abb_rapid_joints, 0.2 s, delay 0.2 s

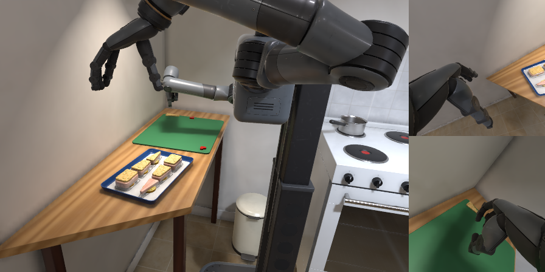R joints 0 42 3 99 6 -96 83, 463 -563 127, -1 1 -100, 10 -99 -1, 17, tips 18 23 107, 26 69 109, 6 44 74, -13 40 66. L joints 98 144 -78 129 -69 70 -172, 360 364 465, -1 0 -100, -100 0 1, 96, tips 17 13 122, 29 -106 123, 6 -107 125, -18 -107 121. Torso joints 812. Base. Camera 159 932 603, 6 -92 -40, -100 -9 5
T_ROB_R: MoveAbsJ [-0.2,41.5,2.8,98.8,5.6,-95.9,82.8], vmax, fine, tool0;
T_ROB_R: g_MoveTo 16.7;
T_ROB_R: Set_thumb [17.5,23.2,107.5];
T_ROB_R: Set_index [26.0,68.8,108.7];
T_ROB_R: Set_middle [5.6,44.0,74.4];
T_ROB_R: Set_ring [-13.1,40.2,65.7];
T_ROB_L: MoveAbsJ [98.4,144.3,-77.8,128.6,-69.0,70.1,-172.4], vmax, fine, tool0;
T_ROB_L: g_MoveTo 96.0;
T_ROB_L: Set_thumb [16.9,12.6,122.0];
T_ROB_L: Set_index [29.1,-106.0,123.5];
T_ROB_L: Set_middle [5.6,-106.9,124.6];
T_ROB_L: Set_ring [-18.0,-107.0,121.0];
Set_torso [812.1];
Set_base [0.0,0.0,0.0];

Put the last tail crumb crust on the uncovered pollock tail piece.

T_ROB_R: MoveAbsJ [15.3,46.5,3.4,68.7,7.1,-90.6,86.6], vmax, fine, tool0;
T_ROB_R: g_MoveTo 17.2;
T_ROB_R: Set_thumb [17.3,23.2,107.4];
T_ROB_R: Set_index [25.9,69.1,108.7];
T_ROB_R: Set_middle [5.6,44.3,75.1];
T_ROB_R: Set_ring [-13.1,40.2,66.1];
Set_base [-0.1,0.0,0.0];
